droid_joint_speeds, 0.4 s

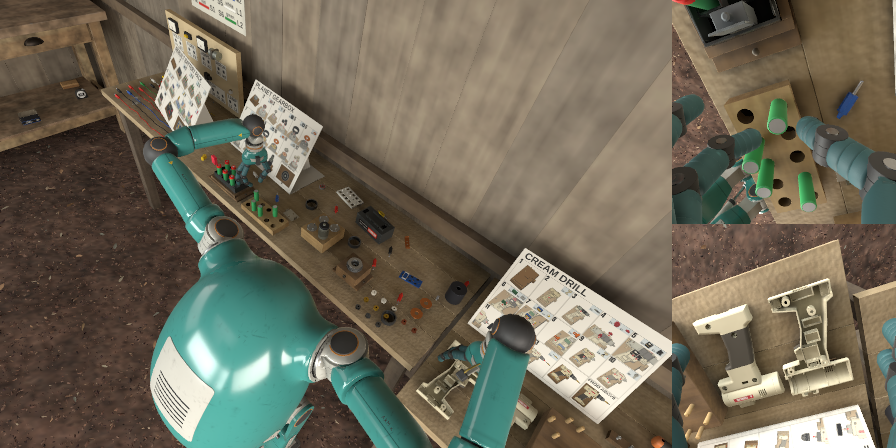R joints 119 138 -60 120 123 -113 -56, 257 -466 222, 0 0 -100, 27 96 0, 126, tips 0 -75 146, 12 74 147, -12 74 147. L joints 102 117 -69 108 -71 90 -4, 406 482 108, 0 0 -100, 93 -37 -1, 43, tips 0 17 145, 12 -62 148, -12 -23 147. Torso joints 355. Base. Camera -263 -408 1075, 55 41 -73, 68 -72 11

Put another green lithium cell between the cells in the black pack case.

[0.00, 0.00, 0.00, 0.00, 0.00, 0.00, 0.00, 0.00, 0.000, 0.000, 0.000, 0.000, 0.000, 0.000, 0.000, 0.000, 0.000, -0.03, 0.00, -0.03, 0.04, -0.01, -0.07, -0.03, 0.64, 0.000, 0.000, 0.000, 0.000, -0.009, -0.001, 0.000, 0.000, 0.000, 0.000, 0.000, 0.000, 0.000]
